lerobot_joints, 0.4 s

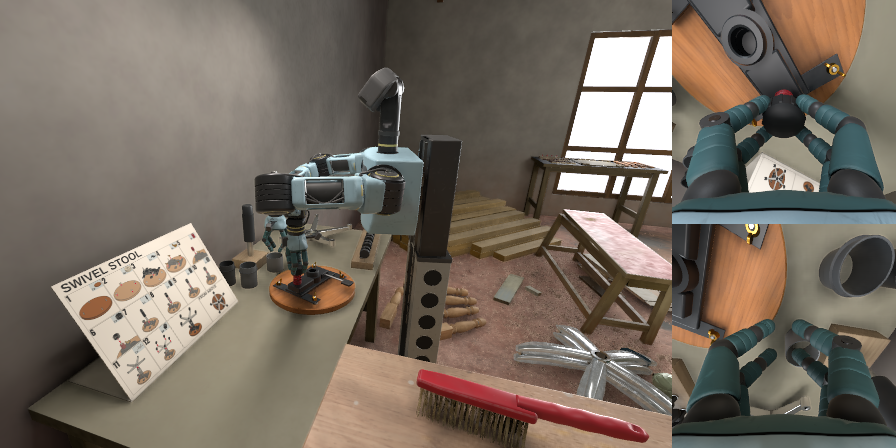R joints 81 37 -97 102 -100 79 -111, 452 -119 140, 0 0 -100, 100 -5 0, 16, tips 19 -17 131, 19 16 131, -19 17 131, -19 -16 131. L joints 94 23 -115 117 -97 68 -149, 344 36 131, 0 0 -100, -45 89 0, 25, tips 20 20 130, 19 -21 131, -19 -19 131, -19 19 131. Torso joints 655. Base. Camera 139 1064 670, 6 -94 -34, -100 -8 2
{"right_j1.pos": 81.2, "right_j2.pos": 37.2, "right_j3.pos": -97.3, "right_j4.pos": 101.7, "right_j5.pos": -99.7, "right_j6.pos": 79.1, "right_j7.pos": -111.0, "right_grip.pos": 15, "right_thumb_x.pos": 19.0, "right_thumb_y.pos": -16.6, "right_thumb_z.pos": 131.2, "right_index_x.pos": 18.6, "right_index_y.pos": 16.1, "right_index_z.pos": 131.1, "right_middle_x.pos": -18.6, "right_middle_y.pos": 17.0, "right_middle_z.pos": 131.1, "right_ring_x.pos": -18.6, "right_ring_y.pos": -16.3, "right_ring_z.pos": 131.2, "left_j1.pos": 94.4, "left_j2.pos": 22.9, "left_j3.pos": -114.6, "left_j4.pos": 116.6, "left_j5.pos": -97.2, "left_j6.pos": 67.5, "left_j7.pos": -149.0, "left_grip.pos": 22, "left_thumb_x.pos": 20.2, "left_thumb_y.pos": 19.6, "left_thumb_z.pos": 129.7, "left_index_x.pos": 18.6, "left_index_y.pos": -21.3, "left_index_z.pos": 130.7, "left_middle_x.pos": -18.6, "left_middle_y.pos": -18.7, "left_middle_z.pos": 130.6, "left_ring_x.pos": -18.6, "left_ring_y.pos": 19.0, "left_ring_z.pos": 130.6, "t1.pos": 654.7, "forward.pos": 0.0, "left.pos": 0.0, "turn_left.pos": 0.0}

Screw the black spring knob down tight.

{"right_j1.pos": 81.2, "right_j2.pos": 37.1, "right_j3.pos": -97.3, "right_j4.pos": 101.7, "right_j5.pos": -99.7, "right_j6.pos": 79.1, "right_j7.pos": -111.0, "right_grip.pos": 15, "right_thumb_x.pos": 19.2, "right_thumb_y.pos": -16.1, "right_thumb_z.pos": 130.4, "right_index_x.pos": 18.6, "right_index_y.pos": 15.9, "right_index_z.pos": 131.0, "right_middle_x.pos": -18.6, "right_middle_y.pos": 17.6, "right_middle_z.pos": 131.8, "right_ring_x.pos": -18.6, "right_ring_y.pos": -16.7, "right_ring_z.pos": 131.5, "left_j1.pos": 94.4, "left_j2.pos": 22.8, "left_j3.pos": -114.6, "left_j4.pos": 116.5, "left_j5.pos": -96.9, "left_j6.pos": 67.6, "left_j7.pos": -151.0, "left_grip.pos": 38, "left_thumb_x.pos": 18.9, "left_thumb_y.pos": 29.7, "left_thumb_z.pos": 130.7, "left_index_x.pos": 18.6, "left_index_y.pos": -28.8, "left_index_z.pos": 130.8, "left_middle_x.pos": -18.6, "left_middle_y.pos": -30.7, "left_middle_z.pos": 130.6, "left_ring_x.pos": -18.6, "left_ring_y.pos": 29.4, "left_ring_z.pos": 130.6, "t1.pos": 654.6, "forward.pos": -0.1, "left.pos": 0.0, "turn_left.pos": 0.0}
